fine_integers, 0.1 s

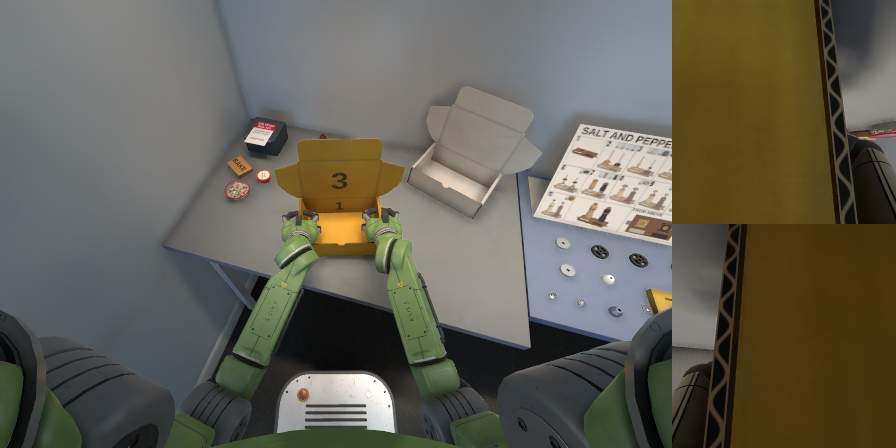R 572 -124 44, 82 1 -57, -1 100 -1, 5, tips 17 -13 145, 18 8 142, -18 7 143, -18 -13 144. L 562 101 45, 81 7 -58, -7 100 3, 14, tips 18 11 144, 18 -19 145, -18 -11 145, -18 11 145. Base. Head 0 57. Camera 90 0 735, 55 0 -83, 0 -100 0
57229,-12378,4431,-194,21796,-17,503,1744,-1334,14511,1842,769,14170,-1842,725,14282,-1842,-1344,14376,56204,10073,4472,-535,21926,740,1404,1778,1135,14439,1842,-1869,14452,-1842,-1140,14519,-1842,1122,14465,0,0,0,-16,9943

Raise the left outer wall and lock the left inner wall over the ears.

57076,-12296,2900,-146,21787,128,0,1841,-197,14040,1842,380,14042,-1842,-344,13796,-1842,-246,13982,56241,10216,2056,-624,21870,818,0,1840,210,14090,1842,-906,14086,-1842,514,13794,-1842,-530,13825,0,-1,0,-11,9943
